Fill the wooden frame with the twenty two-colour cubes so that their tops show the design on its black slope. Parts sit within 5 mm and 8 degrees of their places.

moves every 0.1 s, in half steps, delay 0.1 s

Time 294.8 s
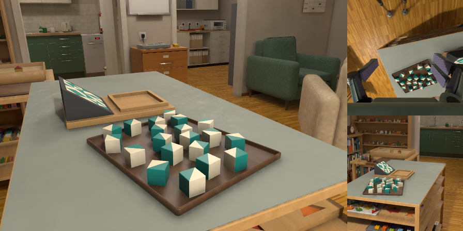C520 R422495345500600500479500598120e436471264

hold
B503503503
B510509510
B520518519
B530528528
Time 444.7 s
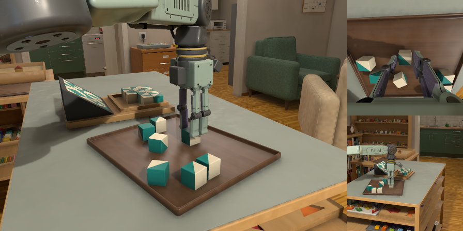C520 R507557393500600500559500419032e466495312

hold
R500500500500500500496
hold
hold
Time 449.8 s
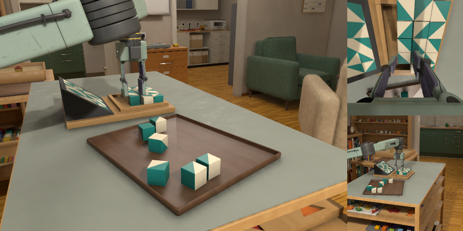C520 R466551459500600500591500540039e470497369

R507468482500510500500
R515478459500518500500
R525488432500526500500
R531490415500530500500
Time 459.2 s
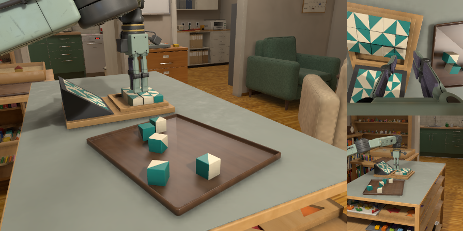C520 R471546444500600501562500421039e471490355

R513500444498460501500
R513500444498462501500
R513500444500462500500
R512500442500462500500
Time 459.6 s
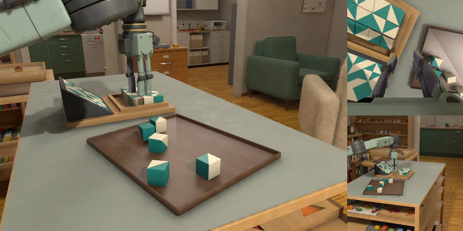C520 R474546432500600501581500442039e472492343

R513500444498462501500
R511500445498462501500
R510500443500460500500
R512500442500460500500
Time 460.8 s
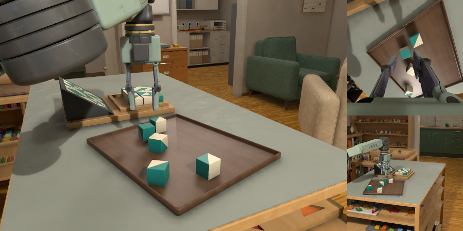C520 R481546399500600501598500518039e467500310

R512500442498460501500e477500453
R512500442498460501500
R513500444500462500500e473500453
R513500444500462500500e467486453
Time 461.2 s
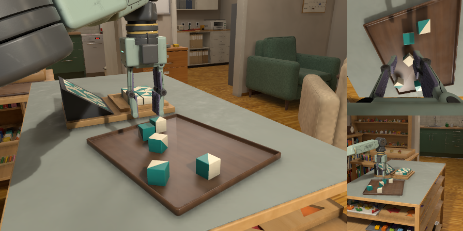C520 R483546387500600501590500544039e462501300

R512500442500460500500e467492455
R510500443500460500500
R513502444500460500500e469500459
R512504442498460501500e465488461
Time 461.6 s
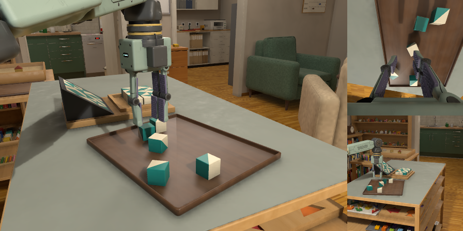C520 R486546374500600501571500570039e455500291

R512506442498460501500e468500462
R513514444500462500500e473520464
R513520444500462500500
R512522447500460500500
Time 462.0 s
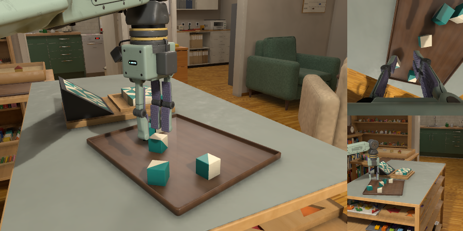C520 R488548363499600501552500585039e449503283

R510520452500462500500e473510473
R508518459499464498500e471488478
R507512466499468498500e474488481
R504508479500476500500
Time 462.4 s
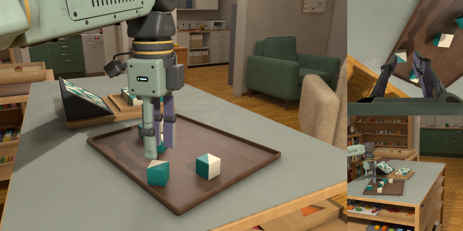C520 R490552355500600501529499596039e443503278

R503506486500484500500
R501504493
hold
hold
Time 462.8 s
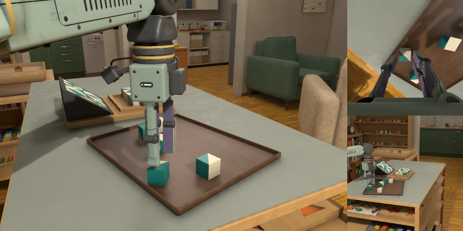C520 R490553353500600501522499598039e442504277

R500514500
R500526500
R500526500
R500516500
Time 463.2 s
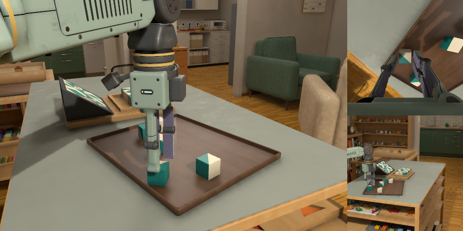C520 R491557353500600501522499598039e443506277

hold
hold
R500500500500500500490
hold
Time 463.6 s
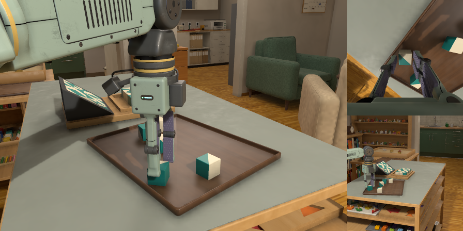C520 R490558353500600501522499598039e442507277

hold
hold
R500500500498500501496
hold
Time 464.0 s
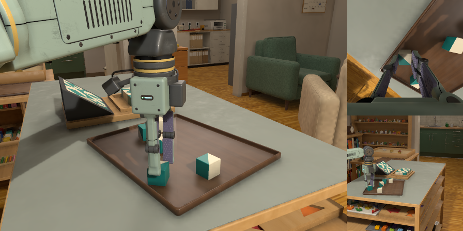C520 R490558353500600500522500598031e443506277

R500500500500500500500
hold
hold
R500484500
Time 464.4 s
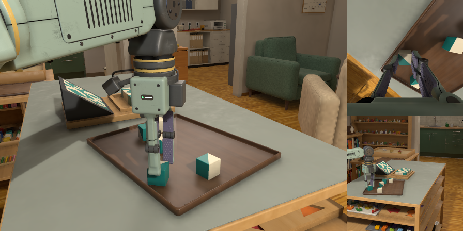C520 R490558353500600500522500598031e443506277

R500466500
R500450500
R500446504
R495448518500496500500
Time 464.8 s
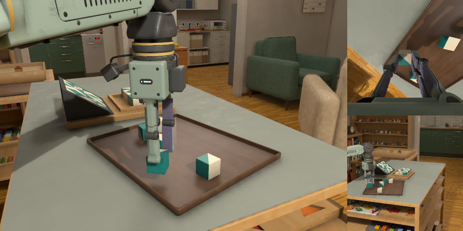C520 R490549353500600500522500598031e442502278

R488456538500492500500
R479468562500488500500
R472476582500486500500
R468490592500486500500
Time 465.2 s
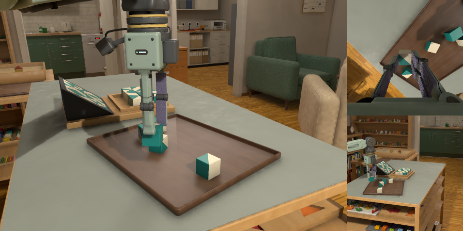C520 R486541365500600500514500599031e448497285

R466496598501486502500
R464500603501486502500
R466500602500486500500
R465500600502486499500
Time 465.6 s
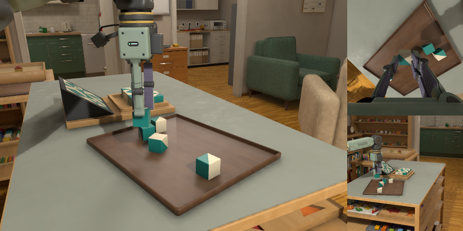C520 R479541388500600499503501600031e458494299

R464500603502486499500
R465500600502486499500
R466500602500486500500
R466500602502486499500e527484593
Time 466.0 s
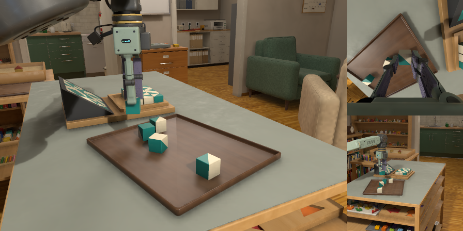C520 R472541406500600499494501600031e467491317

R467500599503486501500
R465500600503486501500
R465500600502488499500
R467500599502488499500
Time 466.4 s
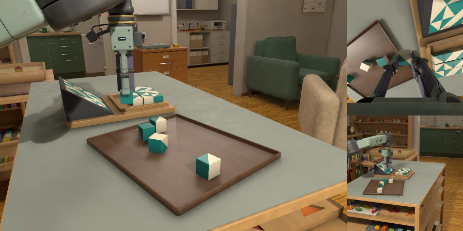C520 R464541429500600500484500599031e471489337

R466498602502486499500
R466500602500486500500
R464500603500486500500
R465500600502486499500
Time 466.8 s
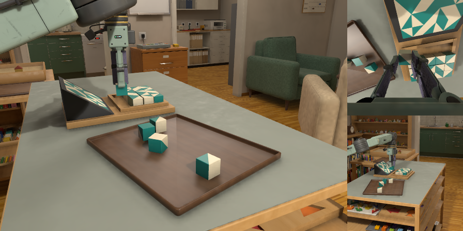C520 R457541450499600499474500597031e470489359

R465500600502486499500
R469500594502486499500
R471500584502486499500
R475504572502488499500
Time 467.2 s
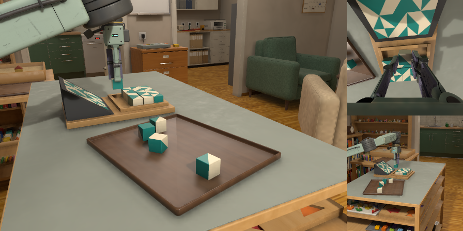C520 R450541469499600499465500594031e465491379

R482510558502488499500
R489510540502492499500
R493506525502494499500
R496506511
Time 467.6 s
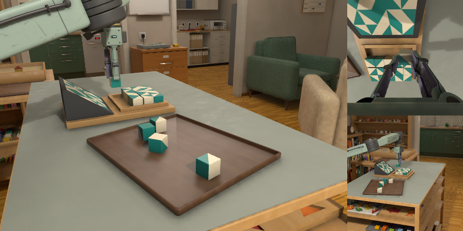C520 R448543477500600500459500591031e461493388

R499510503
R500510500
R502506499
hold
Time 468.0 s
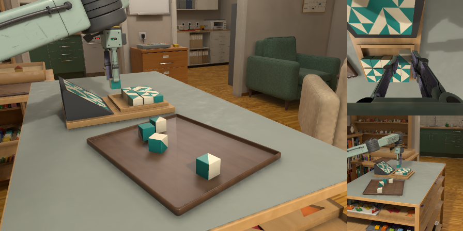C520 R448544477500600500459500591031e462493388

hold
R500500500
hold
R500502500
R500512500
R501522502
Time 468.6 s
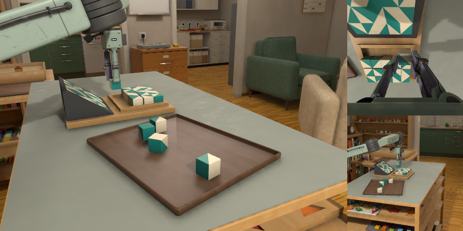C520 R448545477500600500459500591031e462494388

R505526502
R509522505
R506520504
R502518504
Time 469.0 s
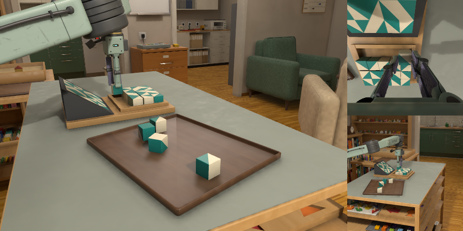C520 R449551478500600500459500591031e462496388

R499512503
R499508503
R501510502
R500514500500500500510
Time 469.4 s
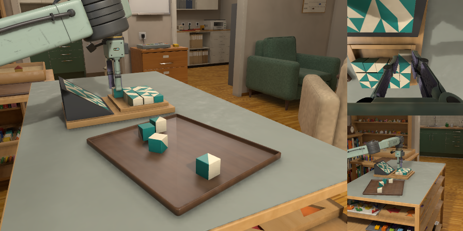C520 R449552478500600500459500591031e463498389

R500512500500500500508
hold
hold
hold
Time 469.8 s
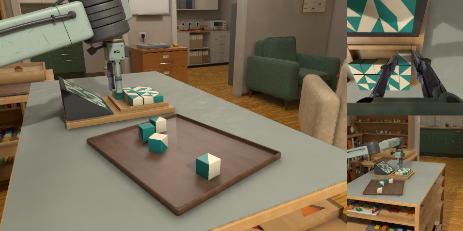C520 R449554478500600500459500591039e463498389

hold
R500482500
R500464500
R498450501
R501450497500502500505
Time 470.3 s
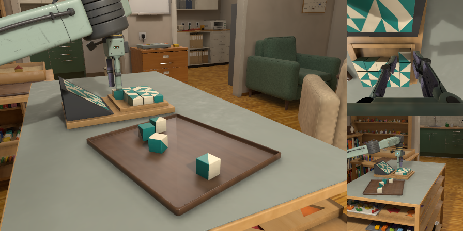C520 R449547478500600500460500591039e462496389

R507456482500508496500
R514464461500514489500
R524468439498520486500
R529468422499524483500
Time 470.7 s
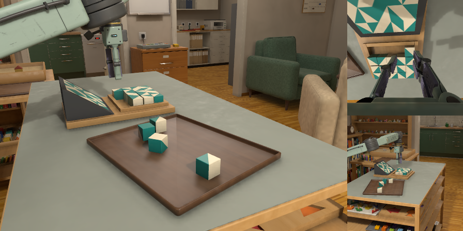C520 R452540471506600500468502595040e463489382

R534472409499526483500
R536476402499524483500e520480420
R539480400497524484500e518488416
R539486400497524484500e512484416
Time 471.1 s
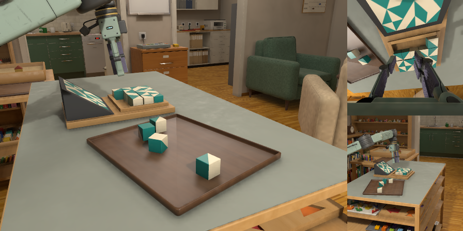C520 R459535452518598498485505599044e467484365

R538492401498526481500e503476416
R536498402498526481500
R539506398496526482500e505500417
R539510398497524484500e510518422
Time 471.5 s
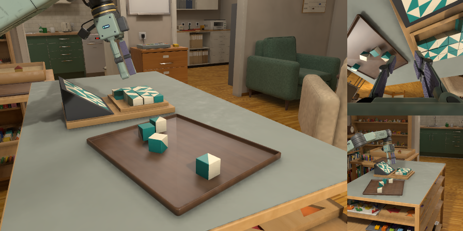C520 R468534429532595492506506600044e467480347

R537518399499524483500e504518420
R536524402499524483500
R536530402497526484500
R537536403497526484500
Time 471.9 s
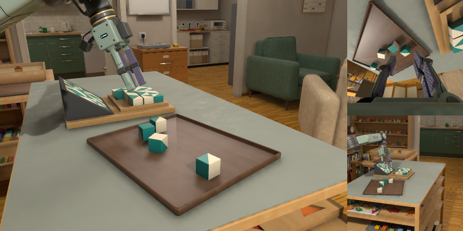C520 R474538411540591487522505598044e467483330

R537542405498526481500
R532546412498524481500
R525544428497522484500
R521538443499520487500
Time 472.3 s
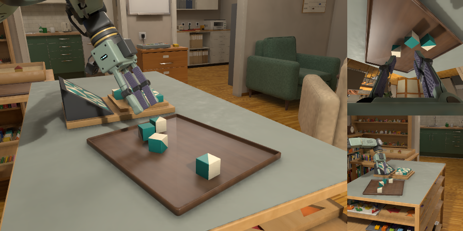C520 R481548392549584477540501592044e464484318

R514530461500514489500
R509524474499510494500
R503514488
hold
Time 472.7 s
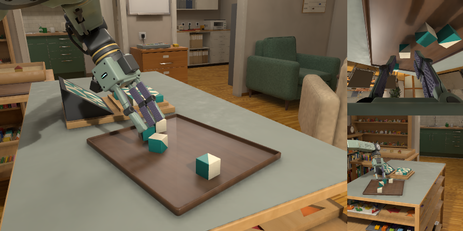C520 R483552387550582474546500589044e463485315

hold
hold
R506514498500494500500
R510528493500490500500
R512532493500492500500
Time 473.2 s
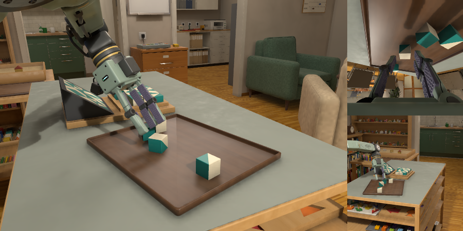C520 R484556386551582476542500591044e463486313

R511526495e505520491
R507520497
R505514496
R504506498
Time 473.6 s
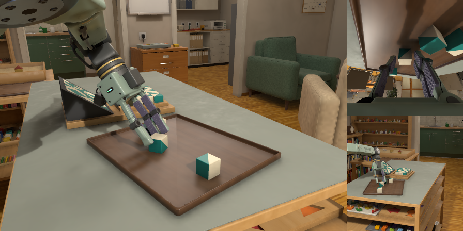C520 R486560385552582477541500591044e464489312

R502502499
hold
R500500500500500500485
hold
hold
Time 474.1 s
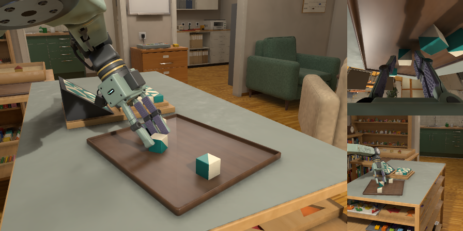C520 R486560386552582477541500591043e464489312

hold
hold
R500500500500500500496
hold
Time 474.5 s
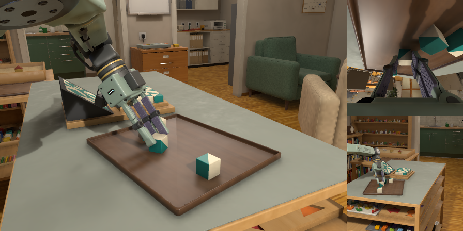C520 R486560386552582477541500591031e464489312

hold
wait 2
R500490500
R500480500
R500476500507506506500
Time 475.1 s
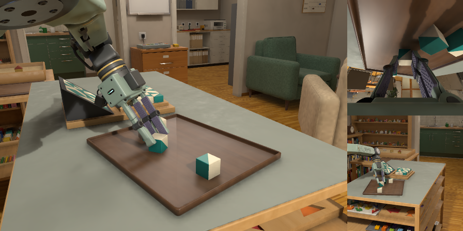C520 R486558385552582477541500591031e463488312

R502482499514514511500
R504490500520518515500
R504496500523520518500
R504498500523520518500
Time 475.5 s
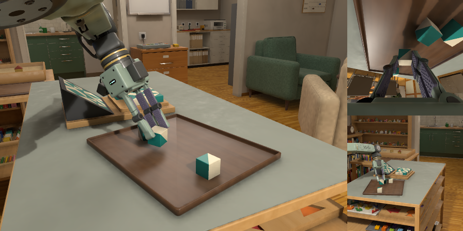C520 R486555386541590482552493585031e462491306

R504498498523522518500
R504498498523522518500
R504498498523520518500
R504500498524520520500
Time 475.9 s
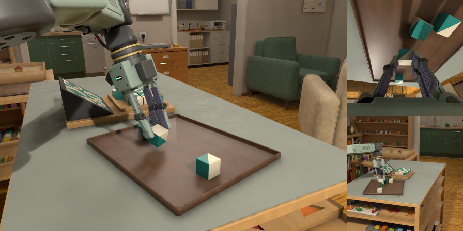C520 R487555385526596493565488575031e460497300

R504500498524522520500
R504500498523522518500
R504500498523522518500
R503500497523520518500
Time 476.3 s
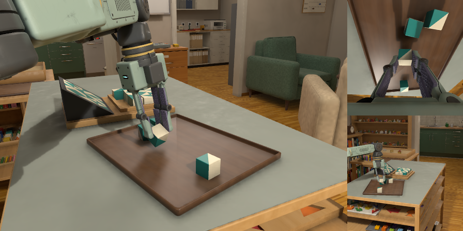C520 R488555385514599504576486563031e458504294

R503500497524520520500
R501500497524522520500
R502500499523522518500
R502500499523520518500
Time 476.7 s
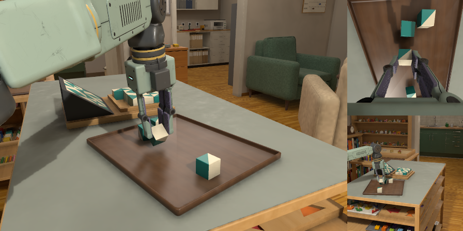C520 R488555384501598522588488547031e455512288

R503502497523520518500
R503502497523520518500
R501502497521522519500
R501504497521520519500
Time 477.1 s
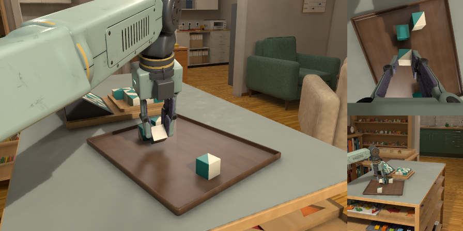C520 R489555384493592538595494532031e451521283

R501506497520516515500
R501506497514512511500
R500506500508508508500
R500508500
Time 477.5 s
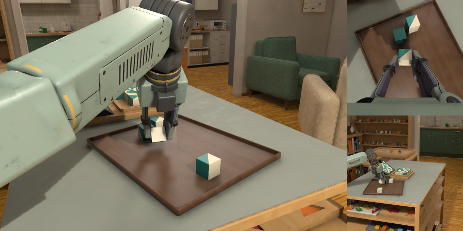C520 R489556383489587548597500523031e448527281

R500510500
R500508500
R498506501502500499513
hold
